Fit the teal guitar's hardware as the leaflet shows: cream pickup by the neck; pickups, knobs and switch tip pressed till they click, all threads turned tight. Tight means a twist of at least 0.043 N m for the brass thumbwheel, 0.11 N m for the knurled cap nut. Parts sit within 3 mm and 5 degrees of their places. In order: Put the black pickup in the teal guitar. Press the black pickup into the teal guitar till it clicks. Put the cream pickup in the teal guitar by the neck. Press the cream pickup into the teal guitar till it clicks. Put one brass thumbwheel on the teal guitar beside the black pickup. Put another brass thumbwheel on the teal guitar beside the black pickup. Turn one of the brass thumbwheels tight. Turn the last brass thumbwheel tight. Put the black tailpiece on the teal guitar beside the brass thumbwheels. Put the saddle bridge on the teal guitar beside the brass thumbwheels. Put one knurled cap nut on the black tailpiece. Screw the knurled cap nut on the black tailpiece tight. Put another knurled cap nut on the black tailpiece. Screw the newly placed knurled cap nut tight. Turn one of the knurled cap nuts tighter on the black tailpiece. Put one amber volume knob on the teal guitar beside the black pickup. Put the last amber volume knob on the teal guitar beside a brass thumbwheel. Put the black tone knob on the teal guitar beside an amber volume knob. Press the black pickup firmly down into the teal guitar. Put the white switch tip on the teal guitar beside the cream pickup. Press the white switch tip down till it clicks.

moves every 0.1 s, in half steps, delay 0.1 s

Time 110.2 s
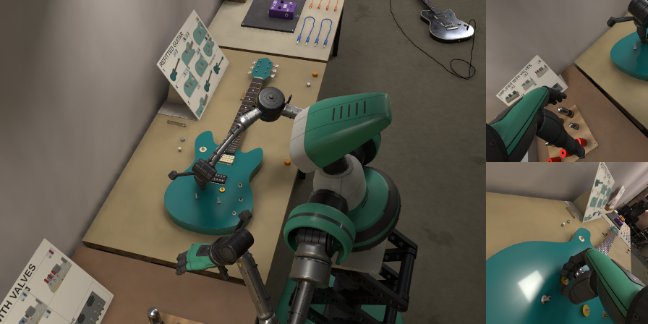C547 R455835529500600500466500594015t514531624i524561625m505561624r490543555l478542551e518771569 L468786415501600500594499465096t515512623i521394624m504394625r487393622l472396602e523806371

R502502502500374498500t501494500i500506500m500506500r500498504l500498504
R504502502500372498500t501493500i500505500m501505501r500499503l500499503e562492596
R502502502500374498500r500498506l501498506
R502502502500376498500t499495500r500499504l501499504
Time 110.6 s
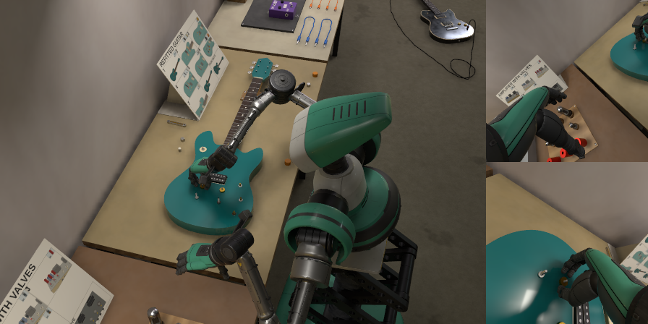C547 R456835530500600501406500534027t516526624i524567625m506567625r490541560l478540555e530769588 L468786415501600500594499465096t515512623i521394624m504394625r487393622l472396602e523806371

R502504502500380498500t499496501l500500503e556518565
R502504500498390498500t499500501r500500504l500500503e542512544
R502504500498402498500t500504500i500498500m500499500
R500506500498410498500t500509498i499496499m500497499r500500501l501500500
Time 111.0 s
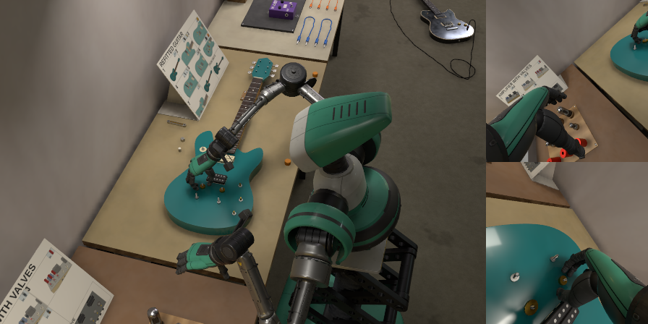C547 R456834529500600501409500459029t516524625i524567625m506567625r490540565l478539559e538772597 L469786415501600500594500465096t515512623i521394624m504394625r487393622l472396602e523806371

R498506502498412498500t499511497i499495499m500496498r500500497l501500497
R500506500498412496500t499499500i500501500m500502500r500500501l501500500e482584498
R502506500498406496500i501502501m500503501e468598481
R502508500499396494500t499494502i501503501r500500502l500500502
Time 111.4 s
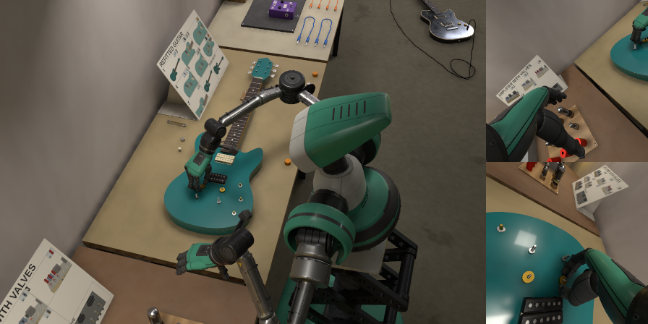C547 R456834530498600501442500418022t515529623i523566625m506566624r490540564l479539558e537781598 L468786415501600500594500465096t515512623i521394624m504394625r487393622l472396602e523806371

R504508498501384494500t500501501i501499501m500498501r500500501
R504508496501376494500t500508500i501492500m500495500
R506508497501382494500t500506500m500495500
R506508499501422494500t500505500i500494500m500494500
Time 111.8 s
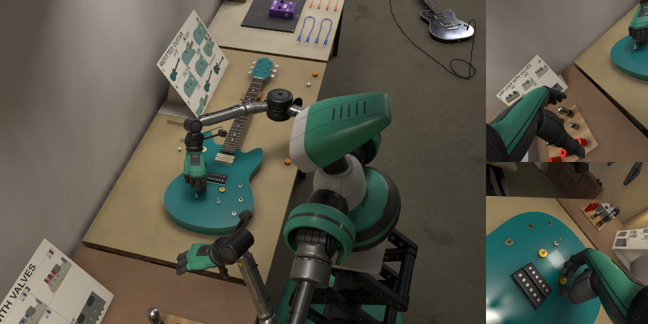C547 R455834529498600500518500402019t515530624i524564626m506564625r490540566l479539560e526792587 L468786415501600500594500465096t515512623i521394624m504394625r487393622l472396602e523806371

R506506503502466496500t500499500i500495500m500495500
R504506502502490498500t500506498i499498499m500498499r500500499l500500499
R502508502502504498500t501512496i499496498m500498498r500500497l500500497e502496502
R500508502500546498500t501517495i499494497m499496497e526500543
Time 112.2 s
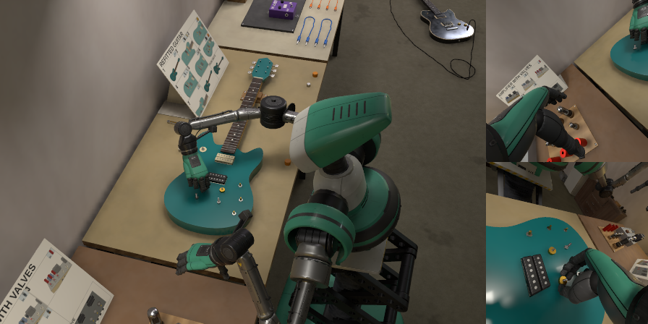C547 R456834529498600500542500409014t515531624i523560625m506559625r490540565l479539559e520792577 L468786415501600500594500465096t515512623i521394624m504394625r487393622l472396602e523806371

R500508502500588498500r500500497l501500497e553502581
R502506502500612500500i499494498r500500497e568500592
R500506500500616500500t503513496r500500497l501501498
R498506500498612502500t505513496m500495498r500500497l500501498e561476564
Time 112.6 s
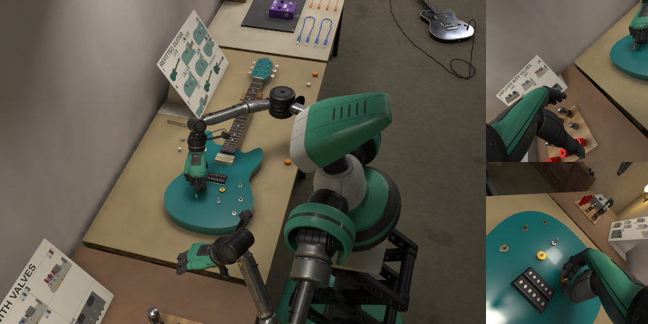C547 R456834530499600502476501403010t513535624i524559624m505559624r490540561l479540555e531790593 L469785415500600500594500465096t515512623i521394624m504394625r487393622l472396602e523806371

R498506500498608502500i498494498r500500497l500500498
R498504500498604502500l500500498
R498504500498600502500m500496499r500501498l500501498
R498504500498600502500
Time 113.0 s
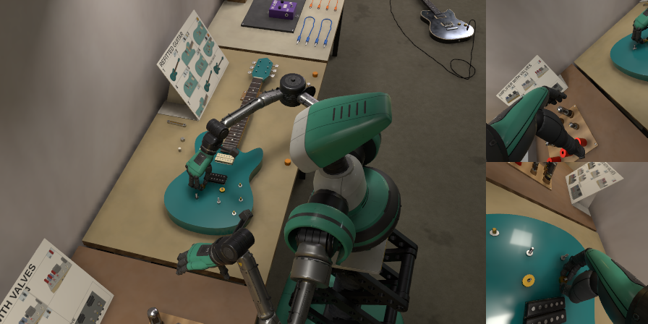C547 R456834530500600501424500435010t514534624i523559624m506558624r491540558l479540553e538785599 L469786415501600500594500465096t515512623i521394624m504394625r487393622l472396602e523806371

R498504498498604502500
R496502498498610502500i499493498r499501499l500501499
R496502498498614502500
R496502500500618502500e440486434
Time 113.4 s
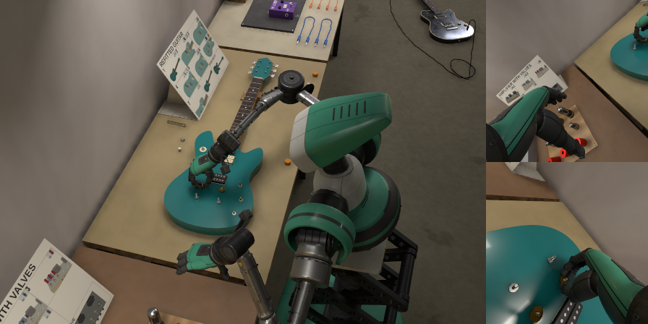C547 R456835530500600500400500510010t513534624i524559625m506558624r490542557l478542551e533779595 L469786415501600500594500465096t515512623i521394624m504394625r487393622l472396602e523806371

R496502500500618502500t505514496r500501499
R496500500502620502500e436496412
R496500500500620502500
R498500500502620502500e447492401
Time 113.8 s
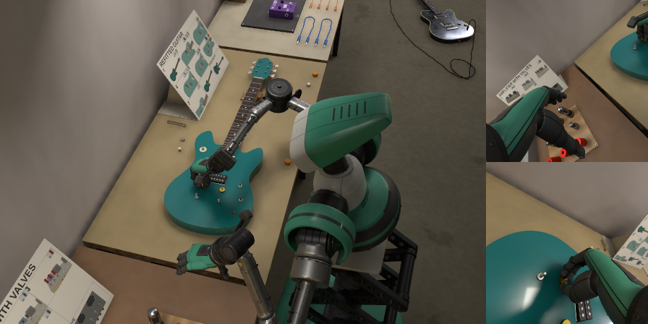C547 R456835530500600499438501578010t511534624i524558624m506558624r490542556l478542551e521779579 L468786415500600500594500465096t515512623i521394624m504394625r487393622l472396602e523806371

R500502500502620500500t509514495r500501500e459466396
R500500500502606500500e471454401
R498498500502566502500t512513496m500495497
R498500502502528502500
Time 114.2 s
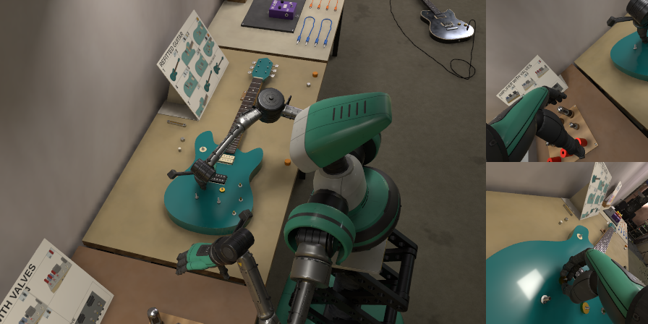C547 R456835529500600500496500600008t511536623i524558624m506559625r490543556l478542551e516773565 L468786415500600500594500465096t515512623i521394624m504394625r487393622l472396602e523806371

Rt502508498i499496499m500496498
Rt500506498
Rt500507498m500496499
R500506500500500498500t500505499i499500500m500498499r500499501l500499501
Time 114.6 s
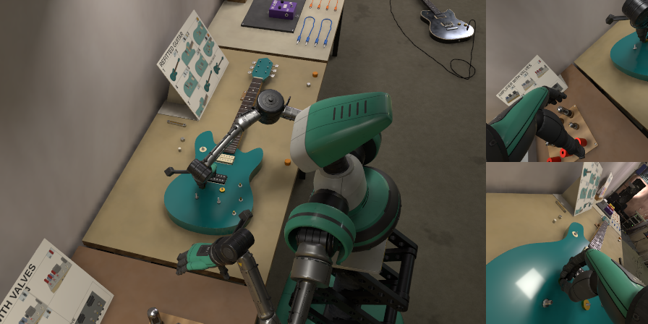C547 R456834529499600500501500600002t516540622i523555624m506558624r490543556l478542551e515772562 L469786415501600500594500465096t515512623i521394624m504394625r487393622l472396602e523806371

Rt499496501i500506501m501503500r500499502
R500506502500496500500t499488502i501511501m501508501r500497506l501497505
R500506502500492500500t499486502i501511501m500509501r500498508l501498507
R500506500500462498500t499484503i501507501m500506501e510486523
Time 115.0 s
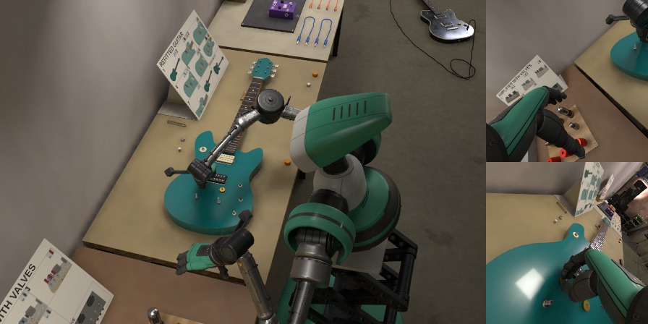C547 R456834530499600500499500600011t516538622i523563625m506564625r490540561l479539555e515772562 L468786415501600500594500465096t515512623i521394624m504394625r487393622l472396602e523806371

R500506496500420498500t499484503r500501503
R500506496500392498500t499482503r500500502l500500502
R502508498500382496500t499481503l500500501e546482586
R502502502502382498500t500497500e554484587
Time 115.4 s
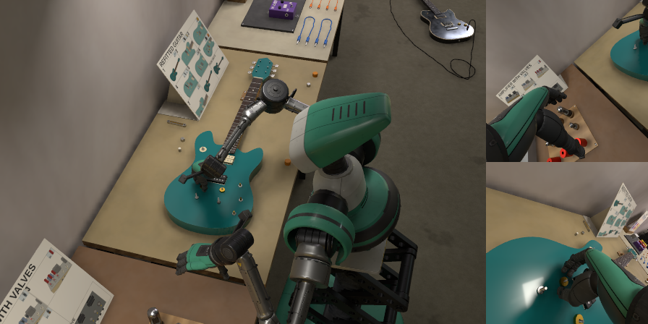C547 R455835530500600500438500578031t516522625i524568626m506567625r490540566l479539560e522768576 L468786415501600500594500465096t515512623i521394624m504394625r487393622l472396602e523806371

R504502500500382498500
R504502500500414500500t498503500
R500502502500458500500t498503500
Rt498503500
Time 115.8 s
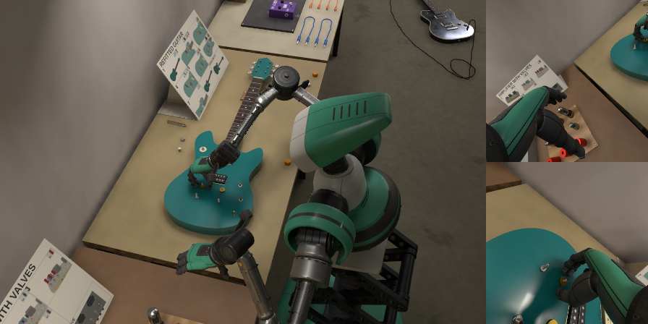C547 R456835529500600500405500531030t516523625i524568626m506567625r490540566l479539560e530768588 L469786415501600500594500465096t515512623i521394624m504394625r487393622l472396602e523806371

Rt497503500
Rt497504499
hold
Rt498504499
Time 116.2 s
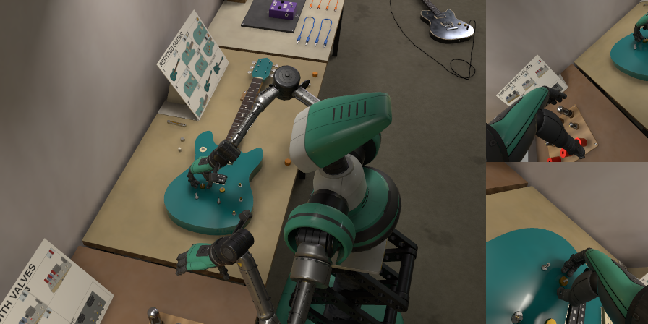C547 R456835529500600500404500529028t514525625i524568626m506567625r490540566l479539560e531768589 L468786415501600500594500465096t515512623i521394624m504394625r487393622l472396602e523806371

hold
Rt499503500
Rt500503500
R502502502
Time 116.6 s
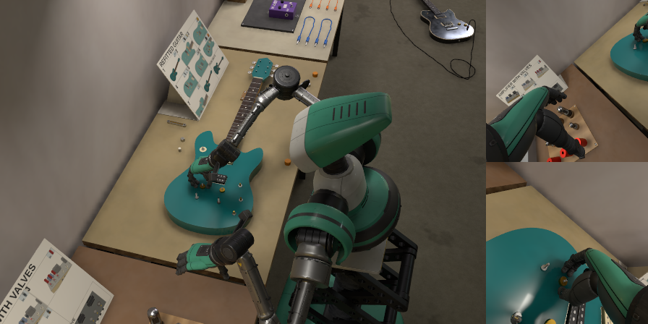C547 R456835529500600500405500530027t514526625i524568626m506567625r490540566l479539560e531768589 L468786415501600500594500465096t515512623i521394624m504394625r487393622l472396602e523806371

Rt501505500i500496500m500496500
Rt501506500i500494500m500495500
R500502502t501506500i500494500m500495500
Rt501507499i500494500m500495500
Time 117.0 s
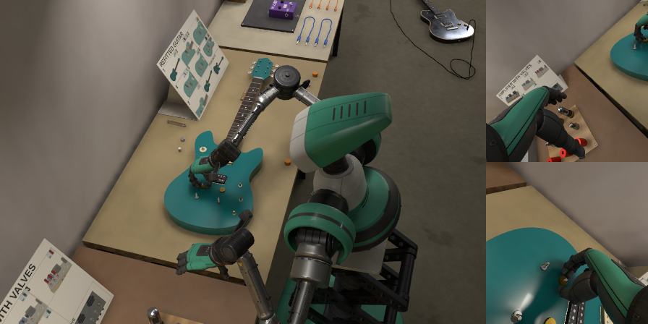C547 R456835530500600500405500530020t515528625i524562626m506563625r490540566l479539560e531768589 L469786415501600500594500465096t515512623i521394624m504394625r487393622l472396602e523806371

Rt500508499i500494500m500495500
Rt500508499i500494500m500495500
Rt500502500i499499500m500495500
Rt501507498i499496499m500498499r500500499
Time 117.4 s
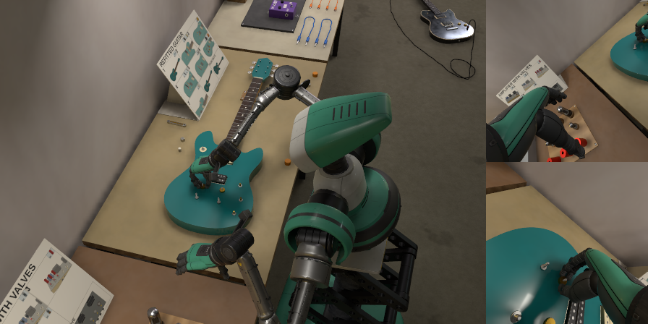C547 R456834530500600500405500530013t515530625i524558626m506558626r490540566l479539560e531768589 L468786415501600500594500465096t515512623i521394624m504394625r487393622l472396602e523806371

Rt501514495i498493497m500496497r500500497l500500498
Rt502521493i498490496m499493496l501500497
R500502500500506500500t502519493r500500497
R500502500500528502500t502519494r500500497l501501497e486490479
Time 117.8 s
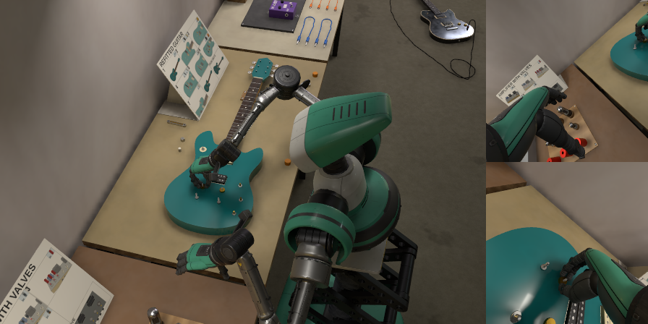C547 R456835530500600500405500531010t515532624i524558626m506557625r490540563l479539557e531768589 L468786415501600500594500465096t515512623i521394624m504394625r487393622l472396602e523806371

R498502500500550502500i498490496r500500497
R498500500500562502500r500500497l500500498
R498500502500564500500r500500497l500500498
R500500502500562500500e468502451
